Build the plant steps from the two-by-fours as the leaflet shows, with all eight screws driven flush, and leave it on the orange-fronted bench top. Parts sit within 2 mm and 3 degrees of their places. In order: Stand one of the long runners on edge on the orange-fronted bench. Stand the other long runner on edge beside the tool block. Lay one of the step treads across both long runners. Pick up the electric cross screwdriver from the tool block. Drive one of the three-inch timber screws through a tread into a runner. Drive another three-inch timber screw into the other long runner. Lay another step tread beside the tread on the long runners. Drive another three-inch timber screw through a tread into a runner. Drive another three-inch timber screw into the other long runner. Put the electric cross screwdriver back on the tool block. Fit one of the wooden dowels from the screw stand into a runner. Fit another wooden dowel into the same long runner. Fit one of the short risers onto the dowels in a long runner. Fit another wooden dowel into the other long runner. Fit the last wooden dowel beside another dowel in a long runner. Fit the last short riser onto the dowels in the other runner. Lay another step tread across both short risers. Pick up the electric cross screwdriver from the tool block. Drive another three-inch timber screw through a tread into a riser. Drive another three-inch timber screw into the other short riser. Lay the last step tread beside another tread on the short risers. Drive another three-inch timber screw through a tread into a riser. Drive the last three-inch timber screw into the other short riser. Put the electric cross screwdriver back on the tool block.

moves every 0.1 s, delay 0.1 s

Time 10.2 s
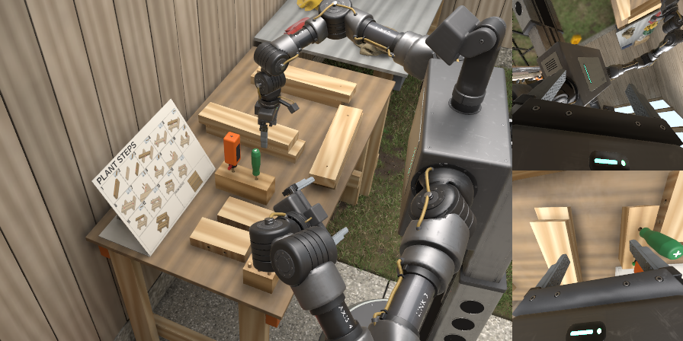C544 R516790590500600500473500404110e565697616 L540701432554539575446448566110e549707341

hold
hold
L490519520491498499500
L481540538481495497500e449506534
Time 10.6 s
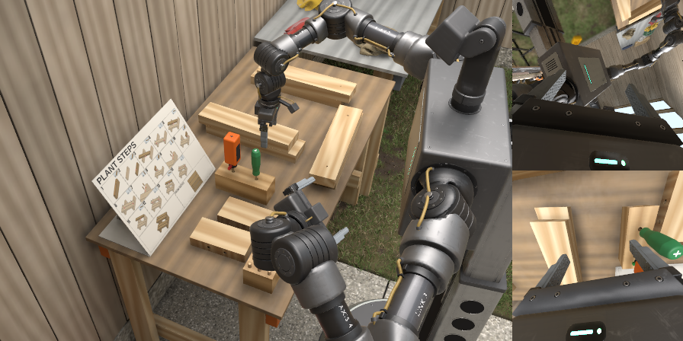C544 R516790590500600500473500404110e565697616 L540701432554539575446448566110e549707341

L474556545471493499500e443491541
L472560537466491503500e452476539
L473558517464488507500e464468531
L473552498464487510500e476457523
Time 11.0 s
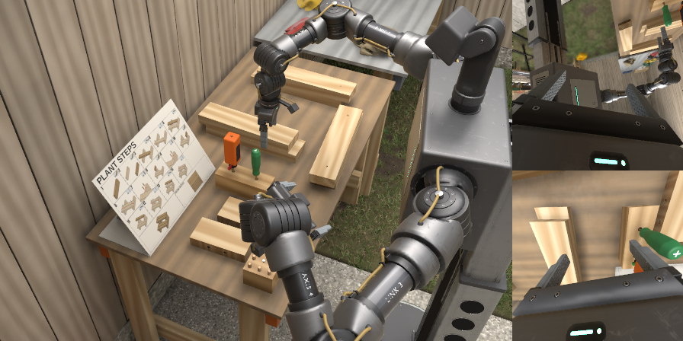C544 R516790590500600500473500404110e565697616 L532720446549561562440472575110e530705355

L471545478465485513500e491447512
L467538463467483515500e502443506
L465529451469482516500e511444500
L468518444472482515500e516449497
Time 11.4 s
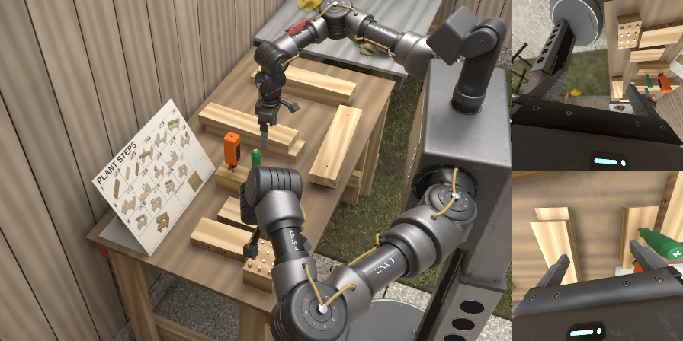C544 R516790590500600500473500404110e565697616 L521738441528590534429495570110e524687362

L473508442476484514500e518456497
L478502445480485513500e520461495
L485499457486489510500e516472497
L492499476492494506500e510484498
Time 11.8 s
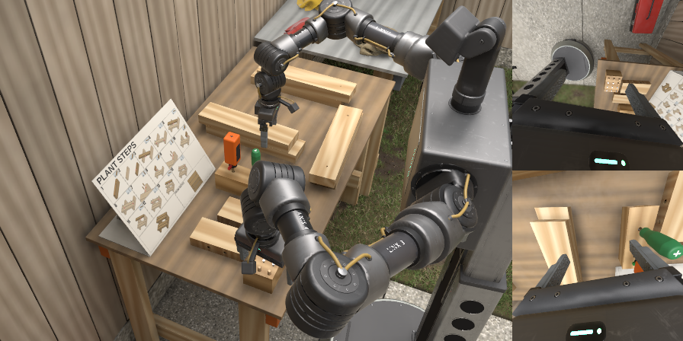C544 R516790590500600500473500404110e565697616 L509742420505600507415501553110e531670361

L498500492497498502500
hold
L500500501
hold
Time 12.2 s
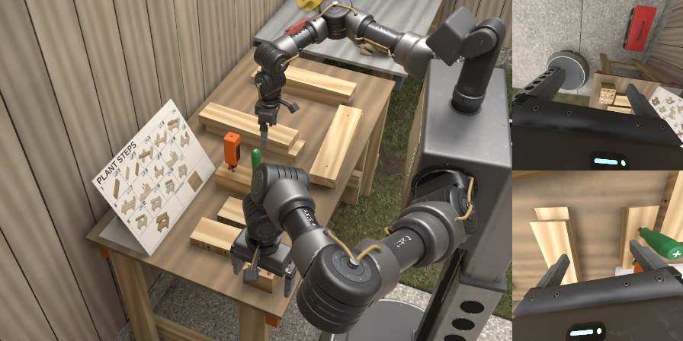C544 R516790590500600500473500404110e565697616 L507742414500600500413500548110e533666360

hold
B500500499
B500500494
B500500486
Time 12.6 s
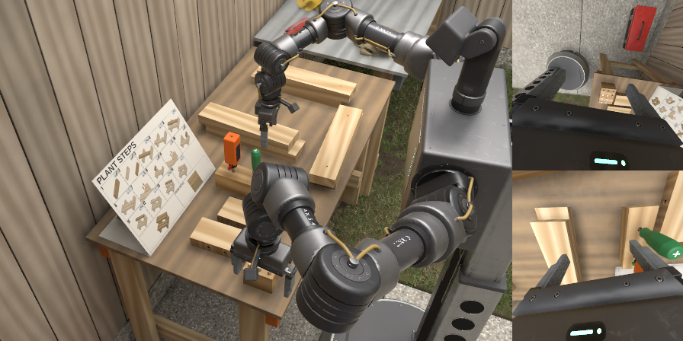C544 R516790590500600500473500404110e565697616 L507742414500600500413500549110e533666360

B500500477
B500500470
R501500502 L500499502 B500500462
B500500456
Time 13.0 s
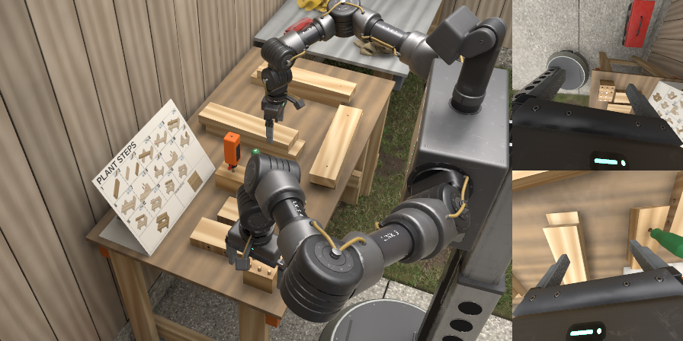C544 R523790597500600500467500406110e574697620 L504742422500600500416500554110e526666366

R501500501 B500500449
B500500443
B500500437
L500500501 B500500433
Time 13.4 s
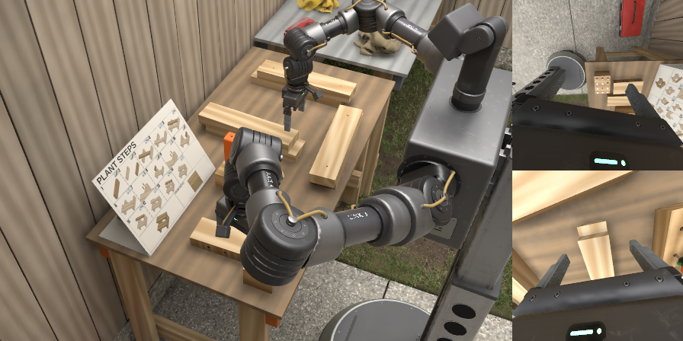C544 R541790612500600500453500412110e595697627 L496742441500600500425500566110e510666383

R501500501 B500500428
B500500423
B500500420
R501500500 B500500417
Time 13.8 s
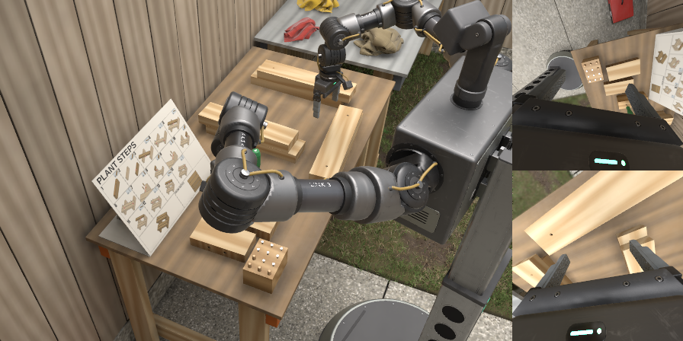C544 R571790628500600500436500423110e627697631 L491742471500600500440500580110e492666411

B500500416
L501499500 B500500415
B500500415
B500500414
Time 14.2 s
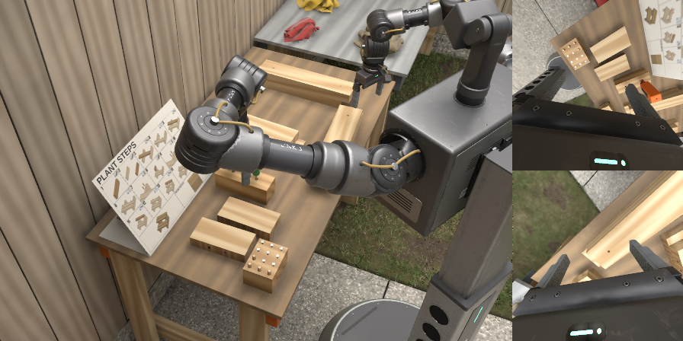C544 R609790638500600500419500441110e664697628 L493742505500600500461500592110e479666447

B500500416
B500500417
B500500419
B500500423
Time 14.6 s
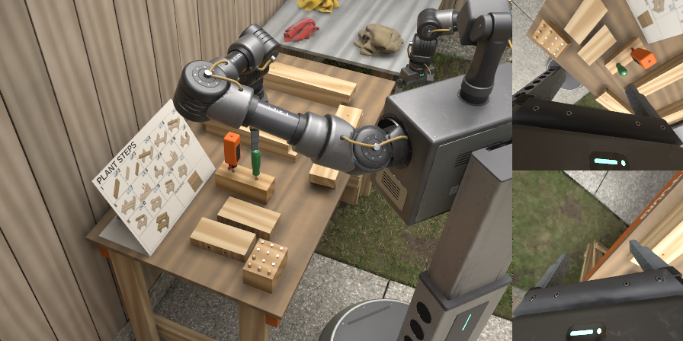C544 R648790638500600500407500463110e699697615 L503742539500600500486500599110e476666485

B500500428
B500500433
B500500438
B500500443
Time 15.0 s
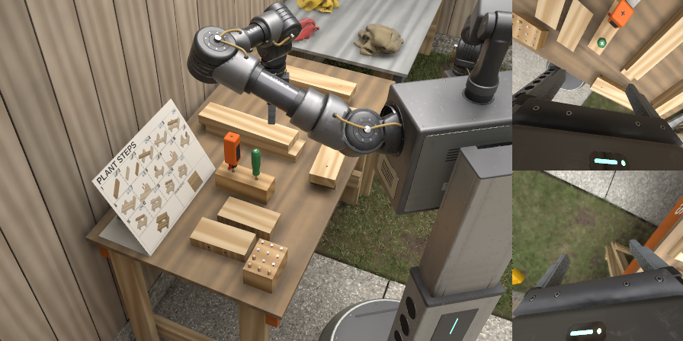C544 R682790631500600500401500484110e726697597 L519742565500600500507500600110e480666519

L499500499 B500500449
R499499500 B500500456
B500500463
B500500471
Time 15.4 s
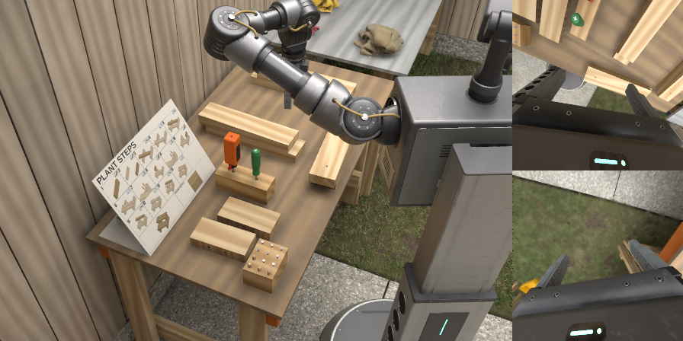C544 R705790621500600500400500500110e743697580 L533742581500600500523500597110e488666541

R499500500 L499500499 B500500478
R499500500 B500500486
R498500500 L499500499
B504500499
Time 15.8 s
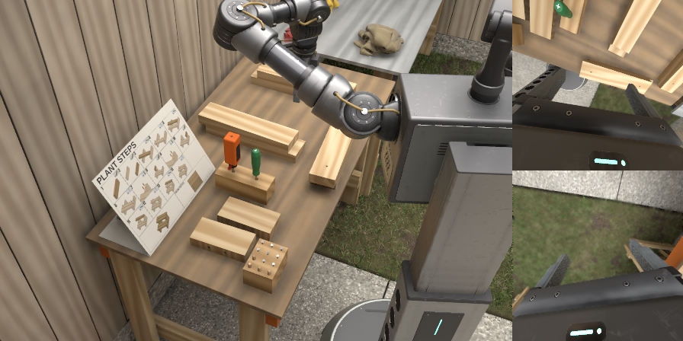C544 R714790616500600500400500507110e750697572 L540742587500600500529500596110e492666551

B511500501
B519500501
B527500501
B535500500
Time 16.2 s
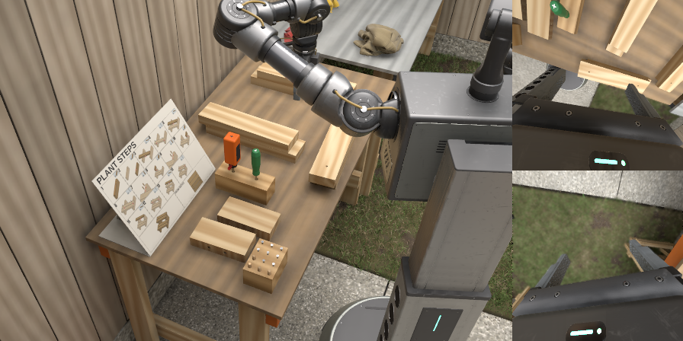C544 R714789619500600500400500507110e750697577 L540742591500600500529500596110e492666555

B543500500
B550500500
B555500500
B560500500
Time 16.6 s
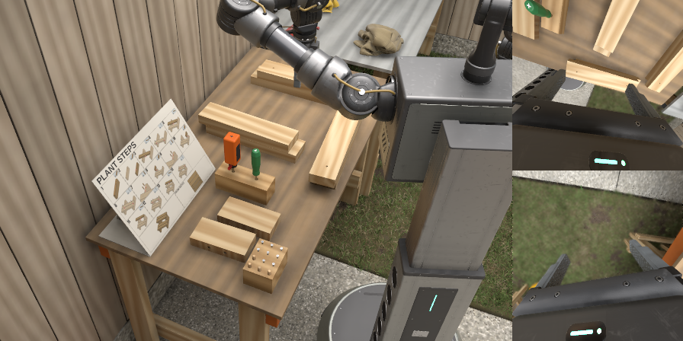C544 R715789637500600500400500507110e751697594 L541742608500600500529500596110e494666572

B564500500
B568500500
B571500500
B572500500
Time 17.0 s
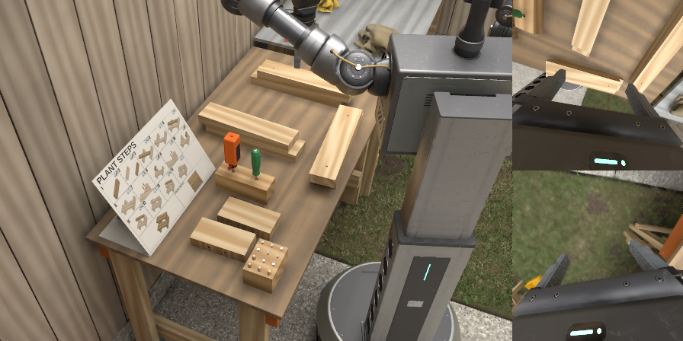C544 R717789664500600500400500507110e753697621 L543742636500600500529500596110e495666599

B572500500
B572500500
B570500501
B568500500
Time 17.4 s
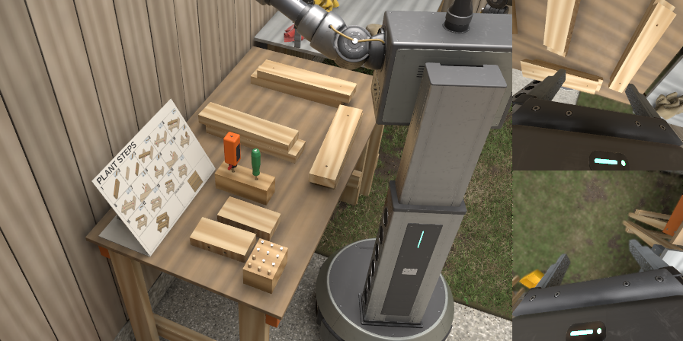C544 R719790695500600500400500507110e755697652 L545742667500600500529500596110e498666630

B565500500
B560500500
B554500500
B549500500
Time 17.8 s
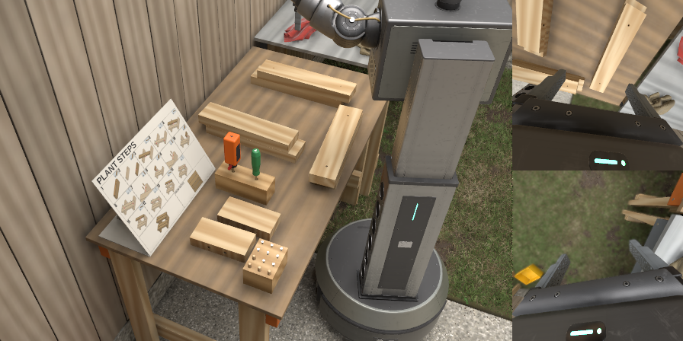C544 R721790723500600500400500507110e757697679 L547742694500600500529500596110e499666657

B542500500
B535500500
B527500500
B519500500
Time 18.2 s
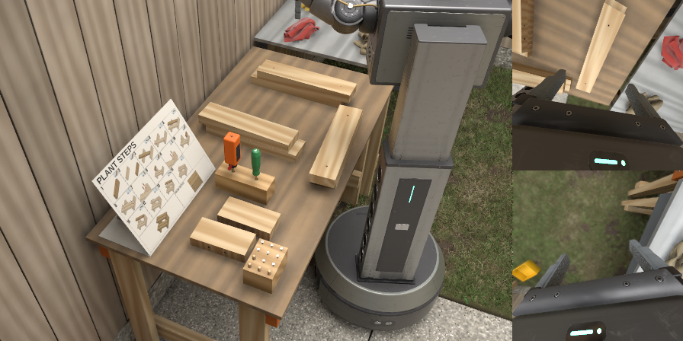C544 R722790741500600500400500507110e758697698 L548742713500600500529500596110e501666676

B510500500
B503500502
B500500508
B500500516
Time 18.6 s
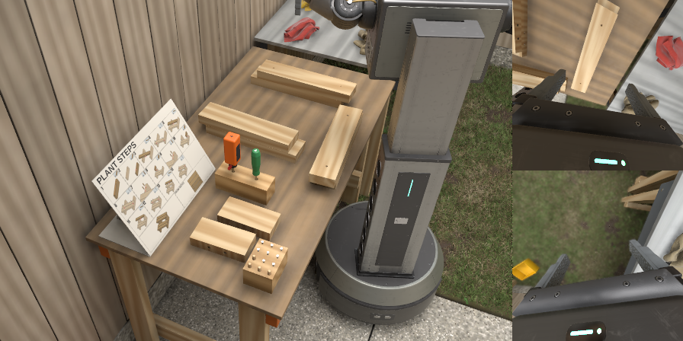C544 R722790747500600500400500507110e758697703 L549742718500600500529500596110e501666681

B500500526
L498501501 B500500535
R498500501 B500500543
L498500498 B500500550
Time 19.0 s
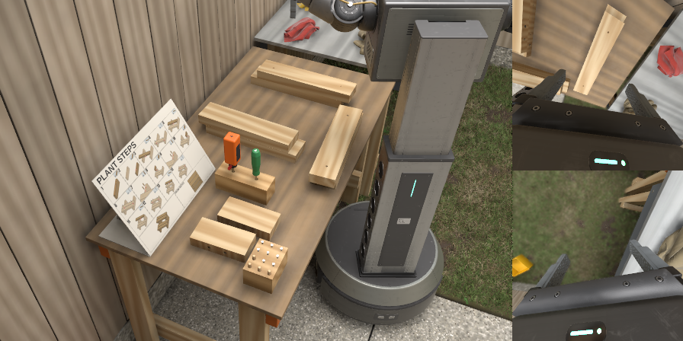C544 R713790752500600500400500500110e751697711 L541742711500600500522500597110e496666671

B500500558
R499500500 B500500565
B500500571
B500500574
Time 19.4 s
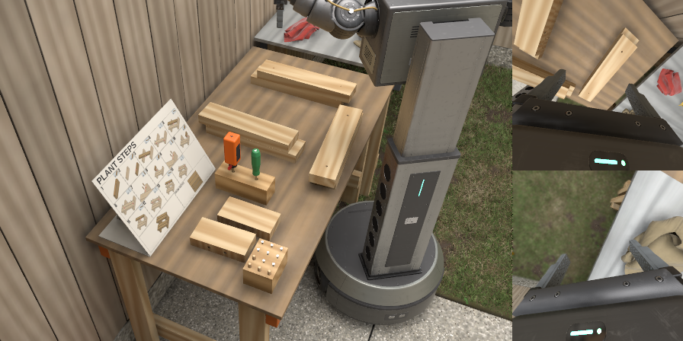C544 R688790762500600500401500483110e733697729 L526742693500600500506500600110e488666646

L499500499 B500500578
R500499499 B500500581
B500500583
B500500583
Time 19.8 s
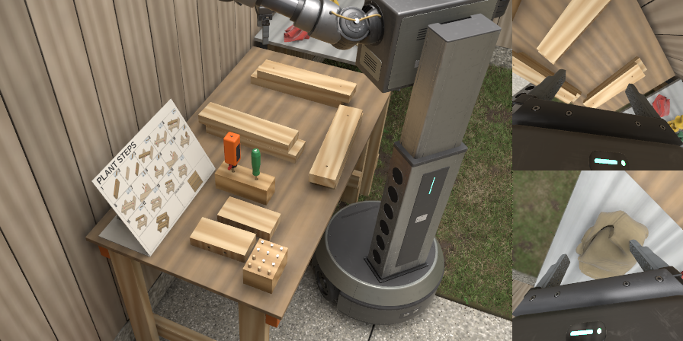C544 R652790769500600500408500461110e703697747 L510742665500600500483500599110e484666610

B500500583
B500500583
B500500581
B500500578
